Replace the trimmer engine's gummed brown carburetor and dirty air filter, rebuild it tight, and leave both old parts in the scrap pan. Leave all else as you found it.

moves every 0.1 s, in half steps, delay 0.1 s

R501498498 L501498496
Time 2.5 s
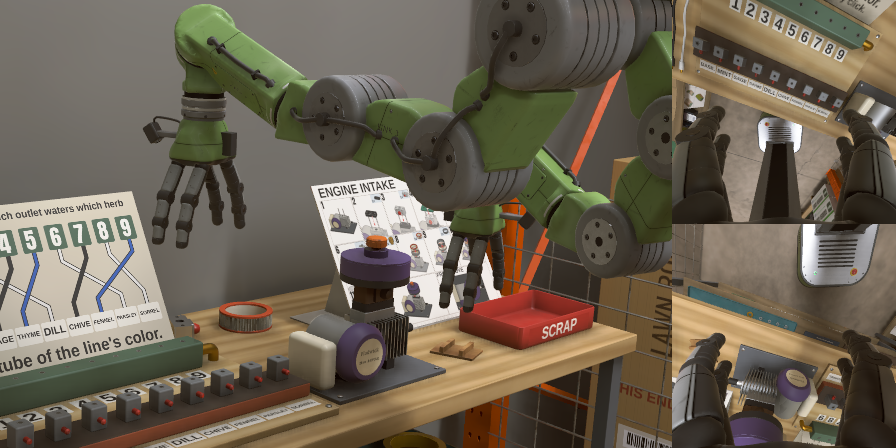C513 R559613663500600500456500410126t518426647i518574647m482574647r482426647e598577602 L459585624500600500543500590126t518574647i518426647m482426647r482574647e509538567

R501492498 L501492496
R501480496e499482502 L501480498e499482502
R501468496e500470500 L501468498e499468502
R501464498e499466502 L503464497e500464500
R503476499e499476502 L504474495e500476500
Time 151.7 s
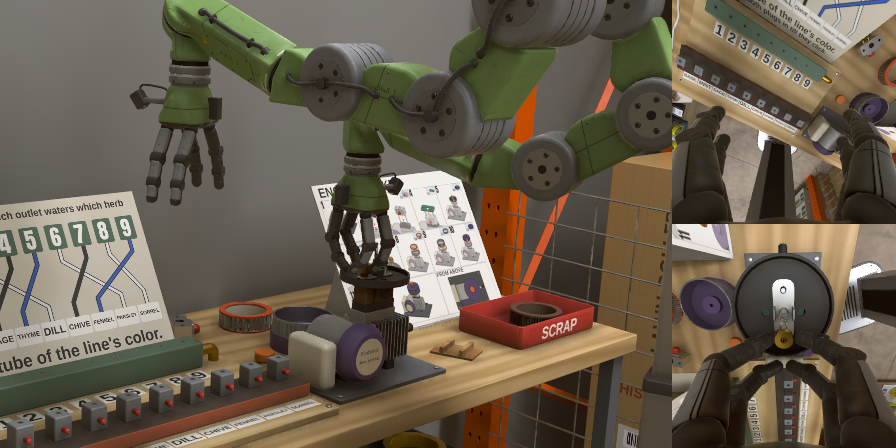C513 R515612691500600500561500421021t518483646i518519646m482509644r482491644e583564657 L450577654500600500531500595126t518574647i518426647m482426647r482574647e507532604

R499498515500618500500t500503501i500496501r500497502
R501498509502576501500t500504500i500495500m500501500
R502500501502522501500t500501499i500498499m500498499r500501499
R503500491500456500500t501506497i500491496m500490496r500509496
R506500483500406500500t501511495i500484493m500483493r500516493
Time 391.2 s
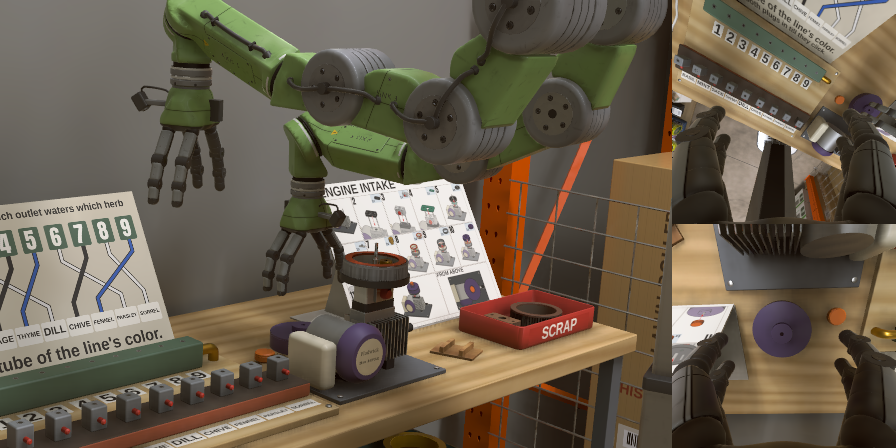C513 R494634726502600499427501431125t519429646i518570647m482570646r482430646e556563682 L450578655499600500531500595126t518574647i518426647m482426647r482574647e507533605

R502564505
R503536499
R503516497
hold
R503500497
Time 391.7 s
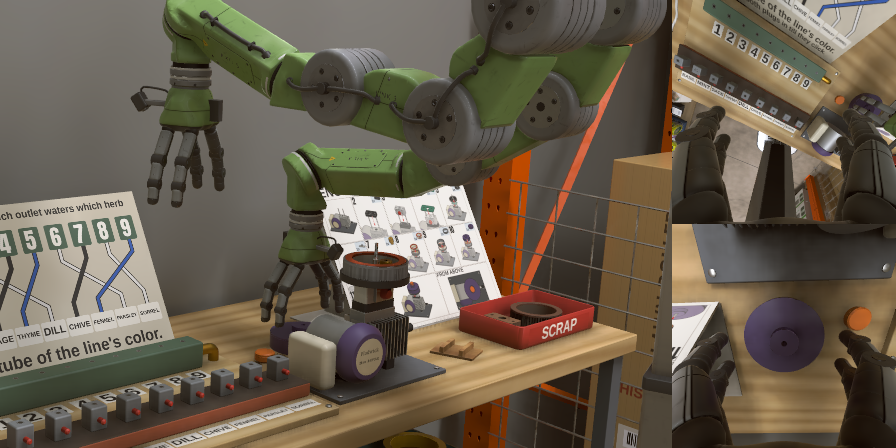C513 R494644727501600500427501431125t519429646i518570647m482570646r482430646e555564683 L450578655500600500531500595126t518574647i518426647m482426647r482574647e508533605

hold
hold
hold
R503520497
R504542495
R504550495
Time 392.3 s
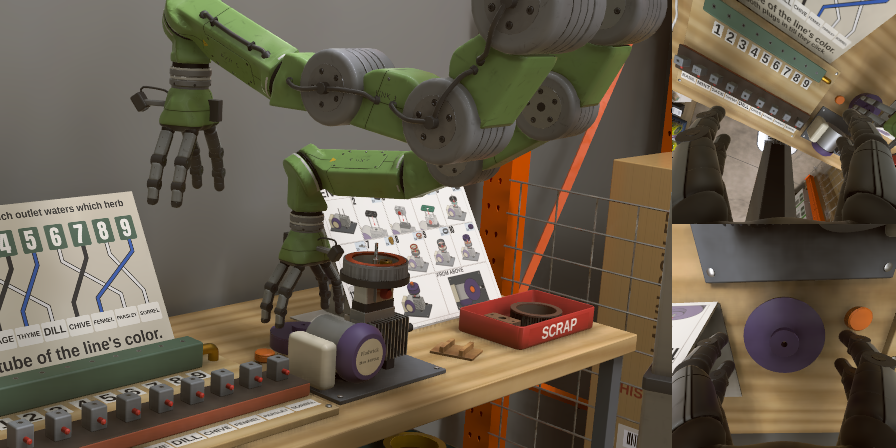C513 R494647727501600500427501431125t519429646i518570647m482570646r482430646e554564683 L450578655500600500531500595126t518574647i518426647m482426647r482574647e507533605

R501538496
R501520496
hold
hold
R503498497t500505500i500497500m500496500r500503500
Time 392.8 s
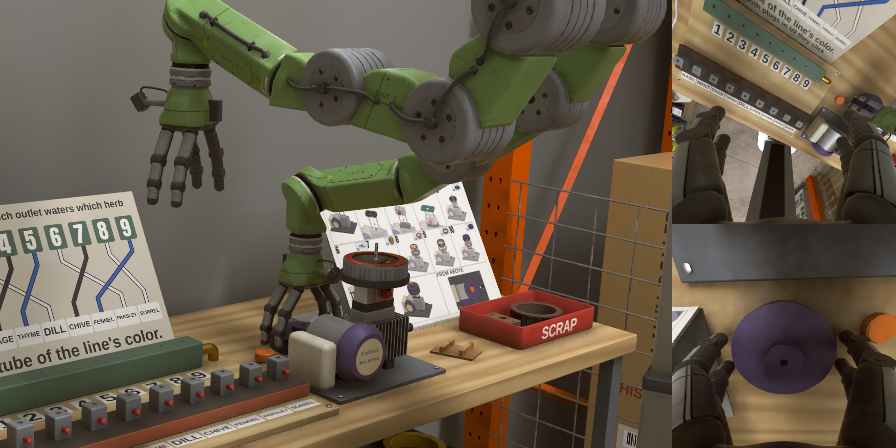C513 R494654727501600500427500431125t519429646i518570647m482570646r482430646e553563684 L450578655500600500531500595126t518574647i518426647m482426647r482574647e507533605

Rt500510500i500491500m500491500r500509500
Rt500513500i500488500m500487500r500512500
Ri500488500m500488500r500512500
Rt500500501i500499500m500499500r500501500
Rt499501502i500491502m500490502r500509502
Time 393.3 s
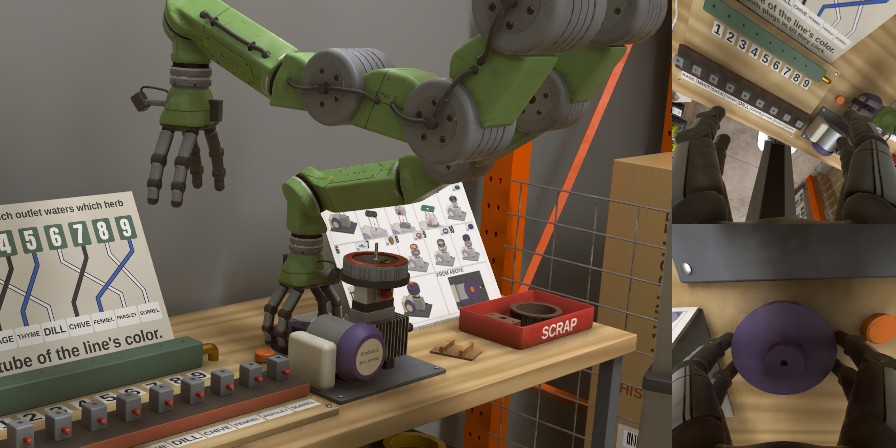C513 R494654727501600500427500431106t519439646i518561646m482561646r482439646e553563685 L450578655500600500531500595126t518574647i518426647m482426647r482574647e507533605

Rt499508503i500483503m500482503r500518503
Rt500513502i500477502m500476502r500524502
Ri500479502m500478502
Rr500525502
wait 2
R503468497
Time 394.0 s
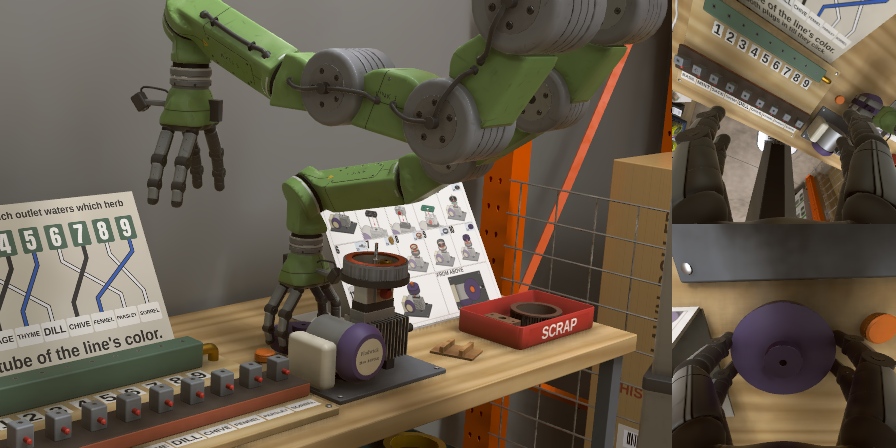C513 R494654727501600500427500431105t519439648i518559647m482560647r482439647e553563685 L450578655500600500531500595126t518574647i518426647m482426647r482574647e507533605

R503438497
R501404496
R504386495
R507376492
R510376489
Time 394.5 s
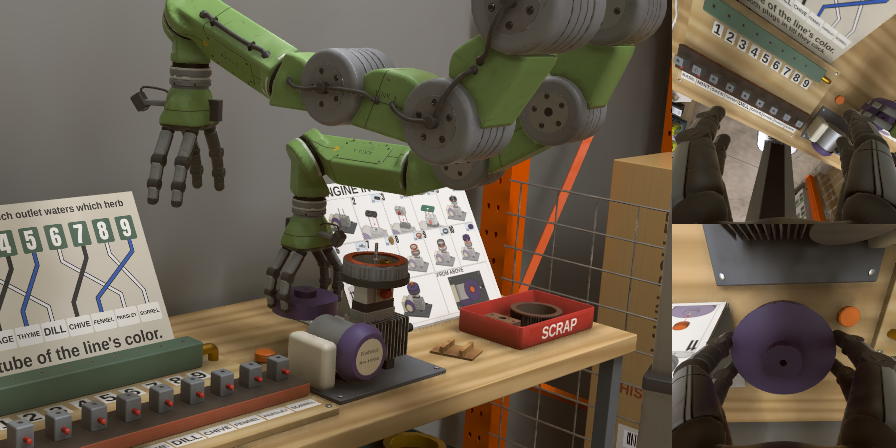C513 R495631726500600501427500431105t519439648i518560647m482560647r482439647e558564681 L450578655500600500531500595126t518574647i518426647m482426647r482574647e507533605

R514378484
R518378481
R528384470
R538392459
R555410443
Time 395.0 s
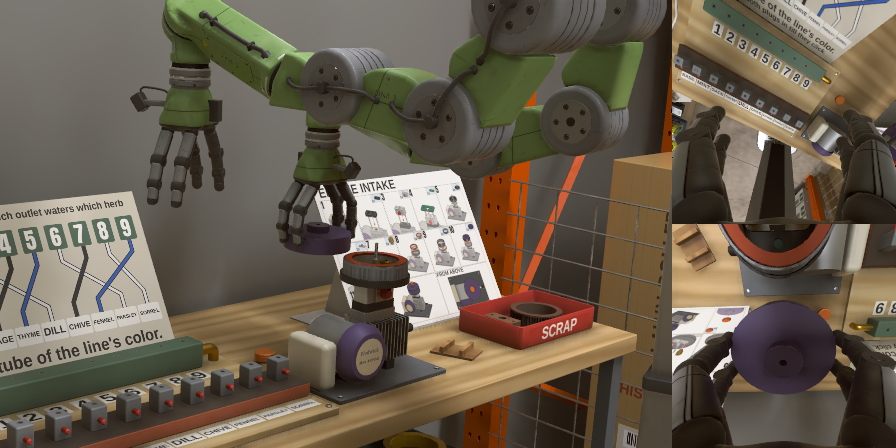C513 R500605722500600501427500431105t519439648i518560647m482560647r482439647e561560678 L450578655500600500531500595126t518574647i518426647m482426647r482574647e507533605

R568432429
R579466418
R579492416
R569510427
R551514446
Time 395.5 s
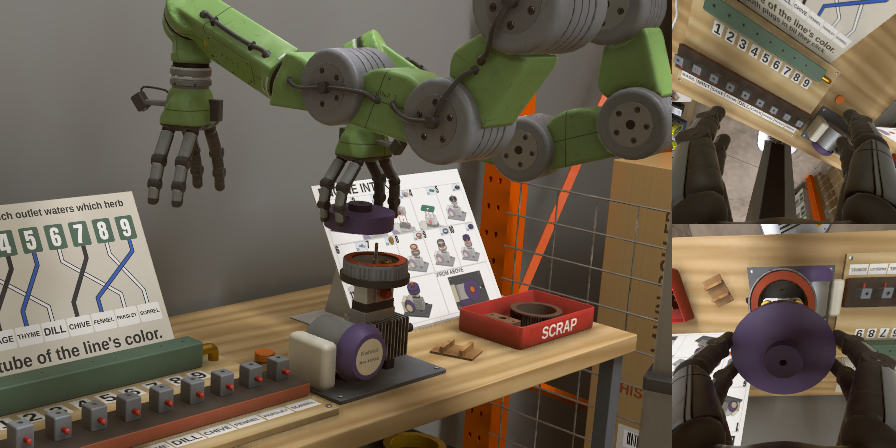C513 R519594702499600501427500431105t519439648i518560647m482560647r482439647e581559663 L451578655500600500531500595126t518574647i518426647m482426647r482574647e507533606

R531512469
R514506486
hold
Re508472496
hold
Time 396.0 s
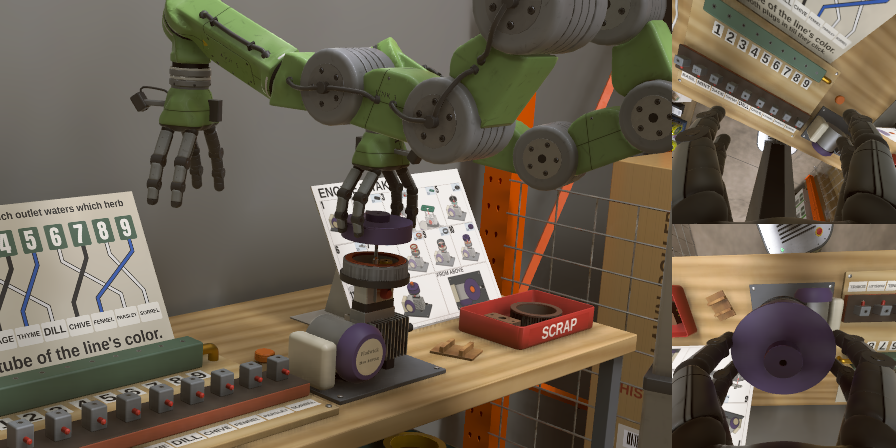C513 R523596698500600500427500431105t519439648i518560647m482560647r482439647e585560660 L450578655500600500531500595126t518574647i518426647m482426647r482574647e507533606

hold
hold
hold
hold
R501516496
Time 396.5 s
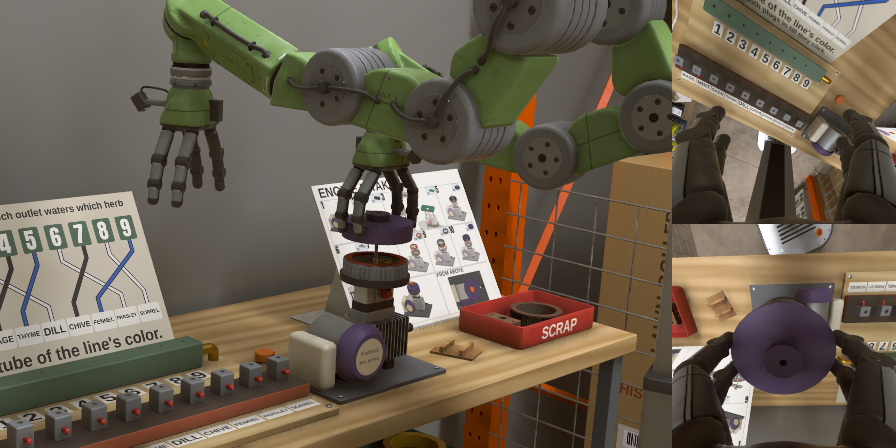C513 R523596698501600500427500431105t519439648i518560647m482560647r482439647e585559660 L450578655500600500531500595126t518574647i518426647m482426647r482574647e507533606

R501534496e503518497
R501540496e506514496
R501536496t499511501e506510496
R503526497
R503516497
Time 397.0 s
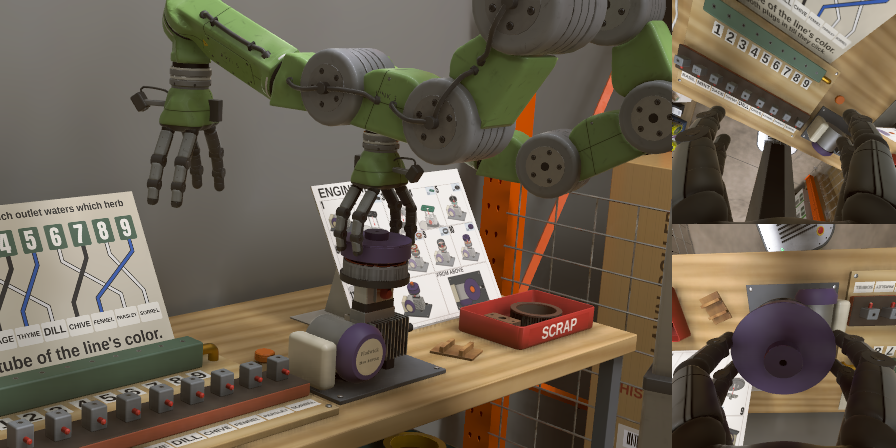C513 R523604698501600500427501431105t519439648i518560647m482560647r482439647e586562659 L450578655500600500531500595126t518574647i518426647m482426647r482574647e507533606

R501506498
hold
hold
hold
R503510499
R503522499
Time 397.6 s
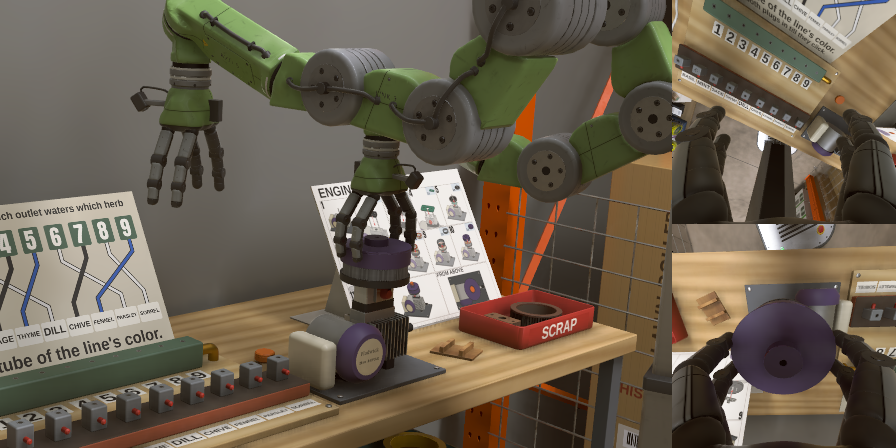C513 R523607698501600500427500431105t519439647i518560647m482560647r482439647e587564659 L450578655500600500531500595126t518574647i518426647m482426647r482574647e507533606

R501526496
R501520498t500508501i500484502m500483502r500519502
Rt500503501i500495501m500494501r500506501
Rt500499500i500501500m500501500r500499500
Rt500499500i500501500m500501500r500499500
